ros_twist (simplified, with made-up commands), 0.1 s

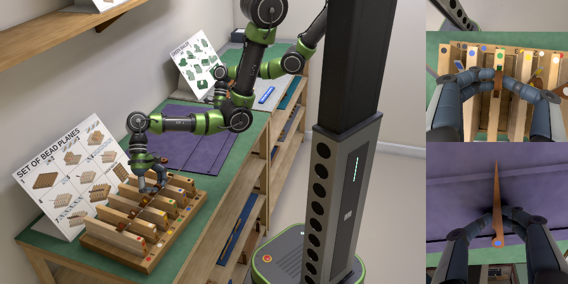R 496 113 29, 2 -3 -100, 56 -83 3, 13, tips 0 -15 145, 12 14 147, -12 15 146. L 141 652 144, -37 -22 -90, -43 90 -4, 7, tips 0 14 129, 12 -10 130, -12 -10 130. Base. Camera -782 1038 972, 69 -47 -55, -60 -80 -8

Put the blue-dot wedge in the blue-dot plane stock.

right_twist: {linear: {x: 0.000, y: 0.000, z: 0.000}, angular: {x: 0.00, y: 0.00, z: 0.00}}
right_gripper: {position: 0.000}
right_thumb: {thumb_x: 0.000, thumb_y: 0.000, thumb_z: 0.000}
right_index: {index_x: 0.000, index_y: 0.000, index_z: 0.000}
right_middle: {middle_x: 0.000, middle_y: 0.000, middle_z: 0.000}
left_twist: {linear: {x: 0.022, y: 0.013, z: -0.020}, angular: {x: 0.00, y: 0.00, z: 0.00}}
left_gripper: {position: 0.000}
left_thumb: {thumb_x: 0.000, thumb_y: 0.000, thumb_z: 0.000}
left_index: {index_x: 0.000, index_y: 0.000, index_z: 0.000}
left_middle: {middle_x: 0.000, middle_y: 0.001, middle_z: 0.009}
cmd_vel: {linear: {x: 0.000, y: 0.000}, angular: {z: 0.00}}
